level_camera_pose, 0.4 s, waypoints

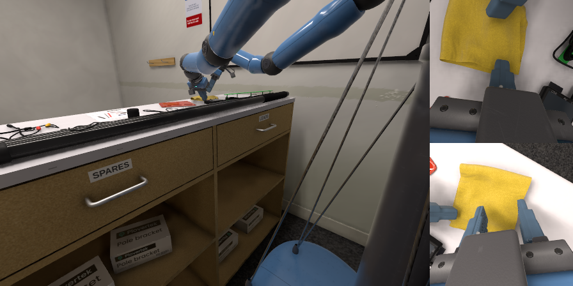R -36 87 1169, -47 88 3, 5 0 100, 49. L -58 121 1069, 26 75 61, 90 4 -44, 0. Camera 1041, -1 34 94, 100 2 0
R491522542453588503505500600049 L486530517526575561590504456000

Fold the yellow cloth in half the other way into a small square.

R497524541456588484467500595046 L486531517526575560590504456000
